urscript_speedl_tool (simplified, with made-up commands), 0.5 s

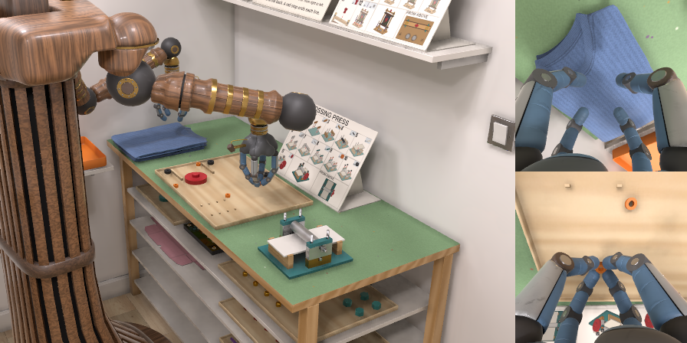R 13 961 2115, 0 100 1, 25 0 97, 15, tips 0 -18 179, 17 0 179, 0 17 179, -17 0 179. L -340 894 2620, 0 100 0, 63 0 -78, 70, tips 0 45 179, 45 0 179, 0 -45 179, -45 0 179. Base. Camera 1030, 0 40 92, 100 -1 0

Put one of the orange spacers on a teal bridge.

right: speedl(in_tool([-0.132, -0.167, -0.088, 0.00, 0.00, 0.00]), a=5)
right: rq_move(255)
right: set_thumb([0.000, 0.000, 0.000])
right: set_index([0.000, 0.000, 0.000])
right: set_middle([0.000, 0.000, 0.000])
right: set_ring([0.000, 0.000, 0.000])
left: speedl(in_tool([-0.001, 0.001, -0.001, 0.00, 0.00, 0.00]), a=5)
left: rq_move(164)
left: set_thumb([0.000, 0.000, 0.000])
left: set_index([0.000, 0.000, 0.000])
left: set_middle([0.000, 0.000, 0.000])
left: set_ring([0.000, 0.000, 0.000])
set_base([0.000, 0.000, 0.000])
